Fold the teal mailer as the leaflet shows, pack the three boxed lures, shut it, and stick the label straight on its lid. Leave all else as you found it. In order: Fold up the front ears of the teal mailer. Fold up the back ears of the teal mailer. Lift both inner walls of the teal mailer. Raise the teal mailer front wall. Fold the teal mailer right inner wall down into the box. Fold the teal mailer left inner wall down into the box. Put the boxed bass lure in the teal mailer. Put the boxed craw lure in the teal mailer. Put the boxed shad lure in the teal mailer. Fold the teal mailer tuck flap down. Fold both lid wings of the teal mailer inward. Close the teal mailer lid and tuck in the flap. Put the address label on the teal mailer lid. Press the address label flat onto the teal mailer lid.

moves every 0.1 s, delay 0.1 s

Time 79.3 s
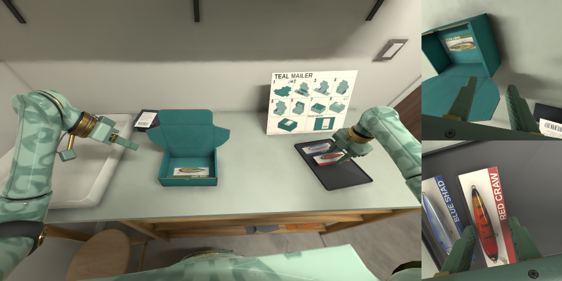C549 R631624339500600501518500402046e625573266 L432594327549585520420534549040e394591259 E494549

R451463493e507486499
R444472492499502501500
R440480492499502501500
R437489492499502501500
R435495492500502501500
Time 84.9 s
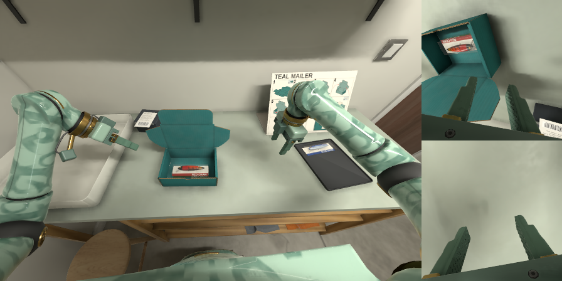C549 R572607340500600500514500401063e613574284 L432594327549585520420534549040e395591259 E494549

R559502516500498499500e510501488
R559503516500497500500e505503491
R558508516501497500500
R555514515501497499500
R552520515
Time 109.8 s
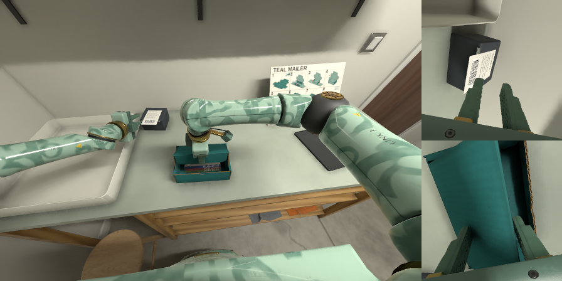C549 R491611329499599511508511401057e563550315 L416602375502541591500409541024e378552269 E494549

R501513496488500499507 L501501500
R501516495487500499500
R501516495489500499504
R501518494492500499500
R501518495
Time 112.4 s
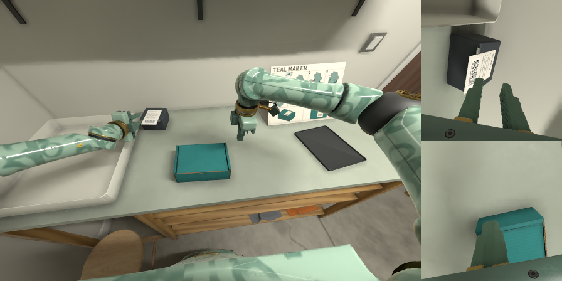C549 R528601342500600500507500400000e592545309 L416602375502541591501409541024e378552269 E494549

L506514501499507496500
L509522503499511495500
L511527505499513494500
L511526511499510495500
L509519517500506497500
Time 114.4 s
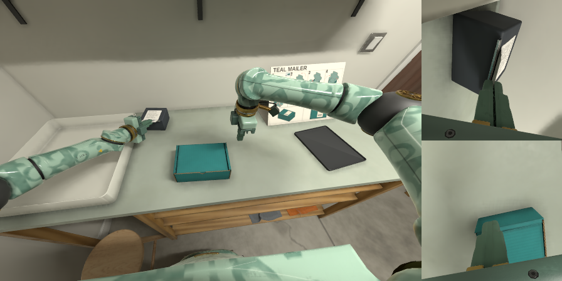C549 R528601342500600500507500400000e592545309 L423614385524535591500407536000e386568273 E494549

L500497497
L500489495
L501479492
L508471486
L517470480500499500500
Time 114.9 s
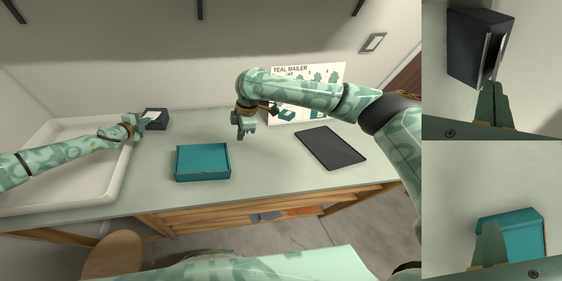C549 R528601342500600500507500400000e592545309 L425604381523536590500407537000e382559272 E494549

L531478471501499500500e491486494
L543489463503499500500e497501495
L549495460505499500500e502514497
L551497460506498500500e507521500
L551497460505498499500e512524503
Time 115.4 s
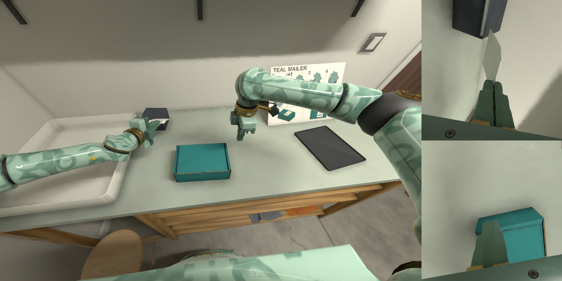C549 R528601342500600500507500400000e592545309 L446600363521531593500405532000e381561270 E494549

L551497459505499499500e517527506
L550497459506499500500e522531507
L550498460506498500500e528535507
L549500461505498500500e535538506
L549504460505498500500e539541503
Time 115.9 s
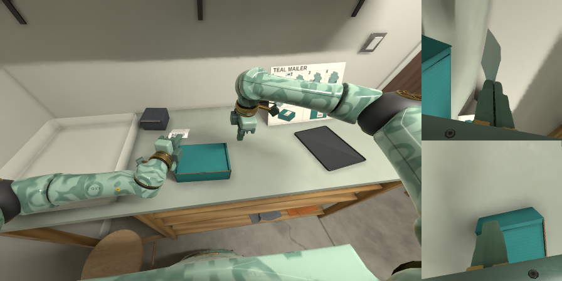C549 R528602342500600500507500400000e592545309 L474600342518523596499403523000e394578274 E494549

L548506461505498500500e543541499
L545506464505499500500e544538495
L534505472504499500500e534528493
L522504481503499500500e523517494
L511502491
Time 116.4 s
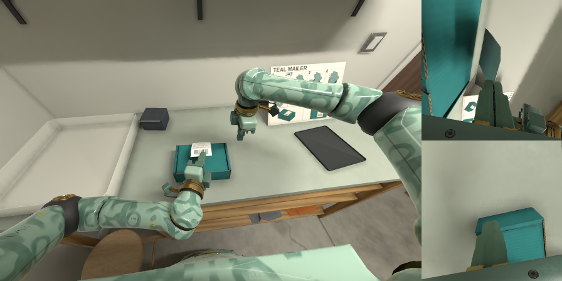C549 R528601342500600500507500400000e592545309 L494604325516516598499401516000e414595272 E494549

hold
hold
hold
R490502500501500500500 L503504499
R477505501 L506508498
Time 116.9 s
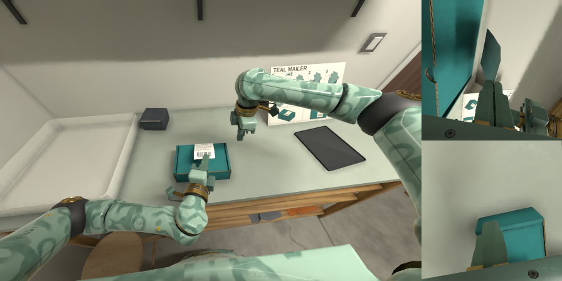C549 R526602342500600500507500400000e591546310 L496605325516515598499401516000e415596271 E494549

R458510503501500500500 L505510498
R444514504502500500500 L502510499
R441519504 L499511499497500499500
R448522503502501501500 L499510498494500499500
R466521501502501501500 L500508498492500500500
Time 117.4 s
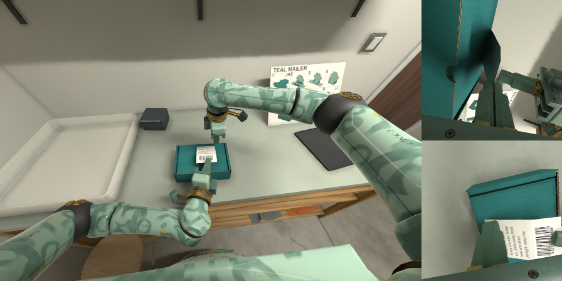C549 R500611344500600502507502400000e567551315 L497610324516519597498402520000e417597270 E494549

R483518501 L501506498492500500500
R493515500 L501504499495500500500
R498512500 L500501500498500500500
R500510500
R500508500 L500499499500500500510
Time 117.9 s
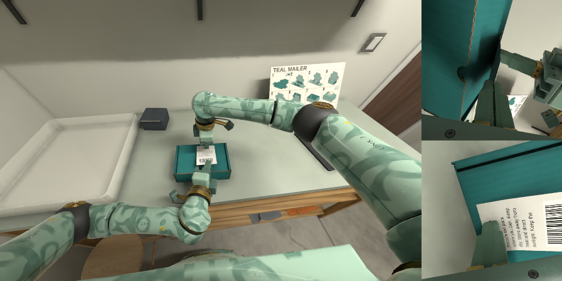C549 R495619344500600503507503400000e561556314 L497612324516527595498404528000e416598269 E494549

L501499498500500500509
L501498497500501499500
L500498494498505498500
L500498490496509497500e482488506
L500497487494512496500
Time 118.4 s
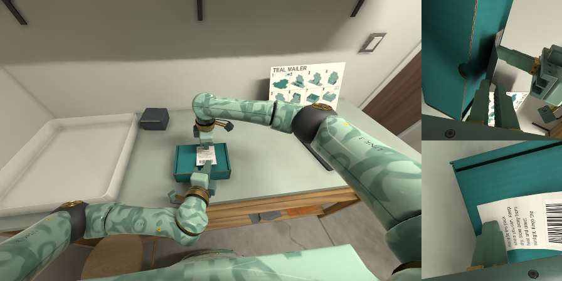C549 R495619345500600503507503400000e561556314 L497611321523529593498405530008e412595271 E494549

R500502500 L499496486492514495500
R501495498 L492494490492510496500
R501488493 L481492496493505497500
R501489480 L466490500491503498500e460470495
R502498468 L452488501489502499531e449457490
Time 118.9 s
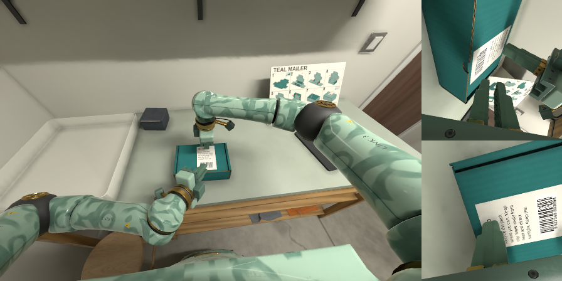C549 R496615340500600503507503400000e564554314 L489608317539540583497411545008e396583270 E494549

R502509474 L444490504489501499500e445450480
R501514487 L441493508489501499500
R500511496 L440495511489501500500
R500502499 L439496511489500500500
R501494497 L441497511490500500500
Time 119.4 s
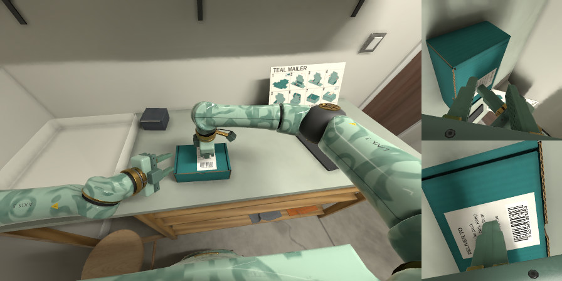C549 R496619334500600504507504400000e566556314 L457604321541555573496422562039e370557254 E494549

R501487493 L445496510491500500500
R502489481 L458496507493500500500
R502498470 L473497505495500500500
R502509476 L487498503
R501515489
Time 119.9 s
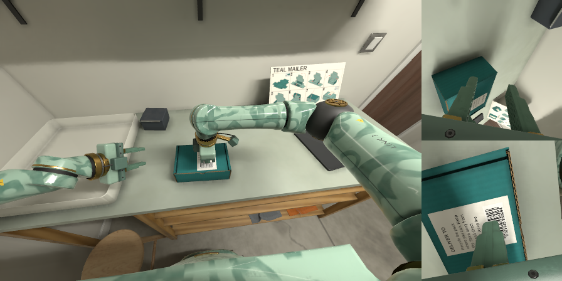C549 R497617324500600504507504400000e568554314 L438602324541563566496429570039e364546242 E494549

R500511496
R500502499
R500494499
R502485499
R511473500e513486501
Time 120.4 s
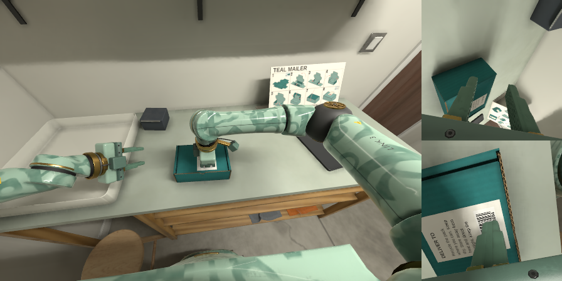C549 R497617323500600503507503400000e569554314 L438602324541563566496429570039e364546241 E494549

R523468501500500500540
R537472502500500500540
R549479503500500500532
R555483503
R556484503
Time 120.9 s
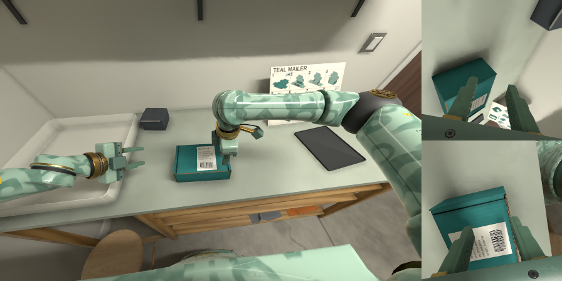C549 R518603324499600504507504400050e590545310 L438602324541563566496429570039e364546241 E494549

R555484503
R552486503
R540489502
R526492501
R513496501
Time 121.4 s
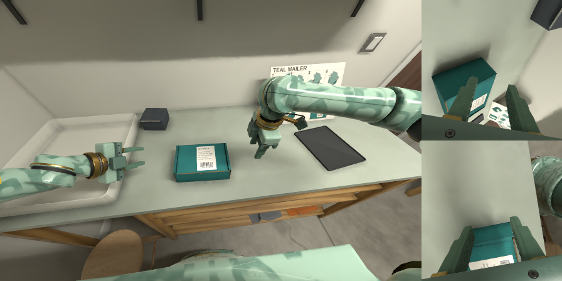C549 R541597326499600504507504400050e609542299 L438602324541563566496429570039e364546242 E494549

hold
hold
hold
hold
hold
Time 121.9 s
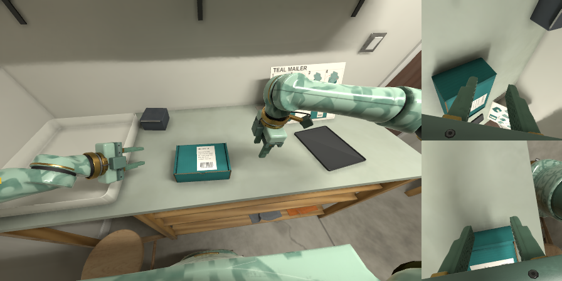C549 R542597326500600504507504400050e610541298 L438602324541563566496429570039e364546242 E494549

hold
hold
hold
hold
hold
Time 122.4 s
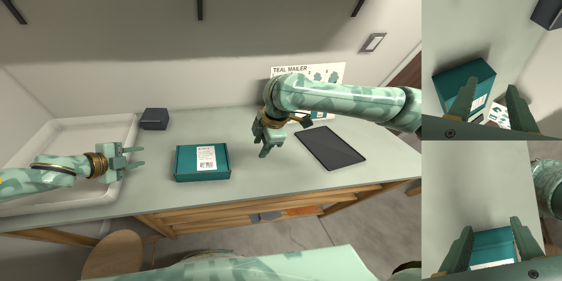C549 R542597326500600504507504400050e610541298 L438602324541563566496429570039e364546242 E494549

done
